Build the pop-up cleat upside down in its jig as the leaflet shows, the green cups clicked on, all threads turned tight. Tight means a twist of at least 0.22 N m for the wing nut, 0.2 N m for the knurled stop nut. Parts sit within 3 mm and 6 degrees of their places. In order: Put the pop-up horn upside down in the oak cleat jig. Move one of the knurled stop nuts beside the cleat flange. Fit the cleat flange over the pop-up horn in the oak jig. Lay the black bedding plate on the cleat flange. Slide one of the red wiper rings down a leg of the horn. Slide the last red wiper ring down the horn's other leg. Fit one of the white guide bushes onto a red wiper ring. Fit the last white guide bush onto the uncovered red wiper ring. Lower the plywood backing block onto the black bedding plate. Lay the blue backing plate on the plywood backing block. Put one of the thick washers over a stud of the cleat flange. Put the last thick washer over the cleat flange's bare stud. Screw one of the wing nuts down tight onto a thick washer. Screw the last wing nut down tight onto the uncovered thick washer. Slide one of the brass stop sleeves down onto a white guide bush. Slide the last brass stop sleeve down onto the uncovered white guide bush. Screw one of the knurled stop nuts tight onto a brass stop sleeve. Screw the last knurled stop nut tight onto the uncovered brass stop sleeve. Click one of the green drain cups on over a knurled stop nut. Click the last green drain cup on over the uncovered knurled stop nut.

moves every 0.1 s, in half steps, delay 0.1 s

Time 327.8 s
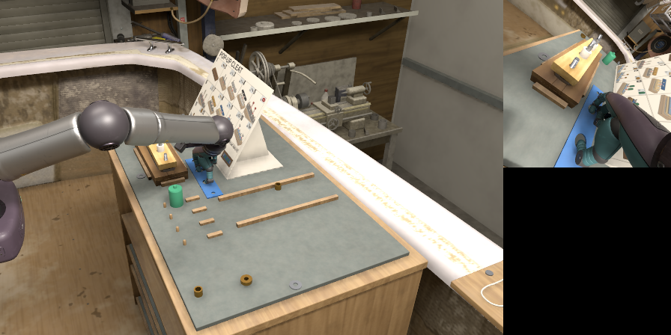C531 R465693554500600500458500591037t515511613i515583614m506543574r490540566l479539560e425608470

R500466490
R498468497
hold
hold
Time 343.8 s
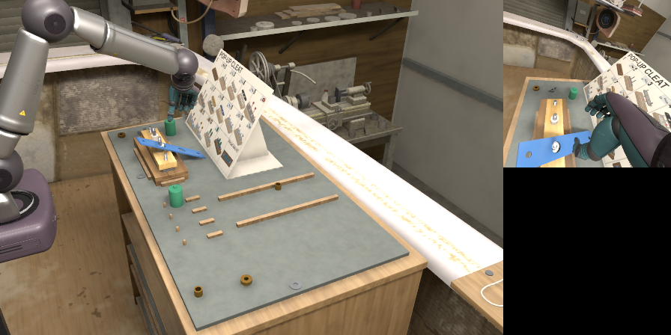C531 R443650580471596506515499599064t515507624i521587625m504586625r488587622l472589609e395562501

R516540501499428523500
R516554501498428521500
R514570502495432521500
R511578502495444516500
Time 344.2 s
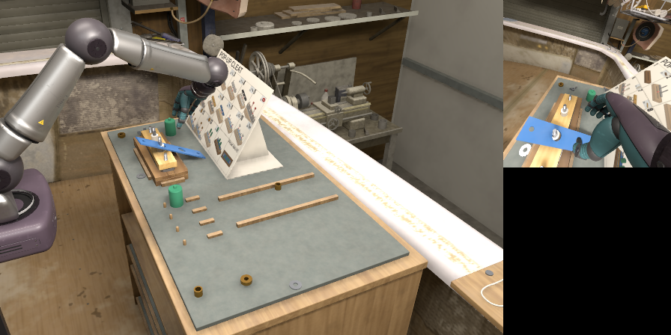C531 R446657580460591490471497596064t515507624i521587625m504586625r488587622l472589609e412576508

R506580501497462512500e550598550
R503562498
R499538496500492503500
hold
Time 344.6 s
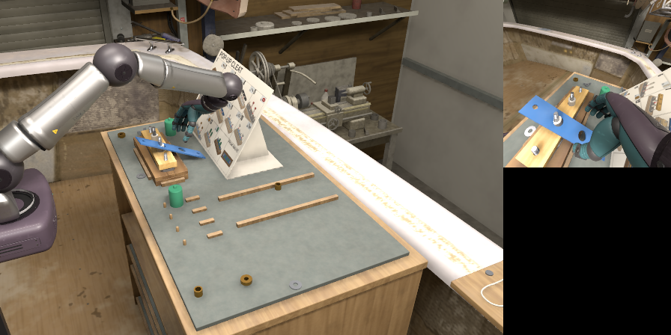C531 R447669580457588480452496588064t515507624i521587625m504586625r488587622l472589609e422592516

hold
hold
hold
R498502497
R491514494
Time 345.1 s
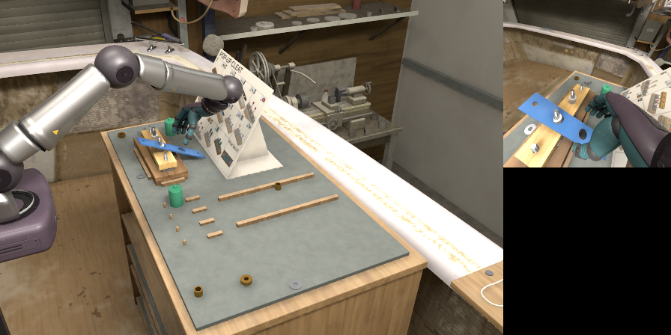C531 R447670580457588480452497587064t515507624i521587625m504586625r488587622l472589609e422593517

R484530492
R479542488
R478548487
R480542487
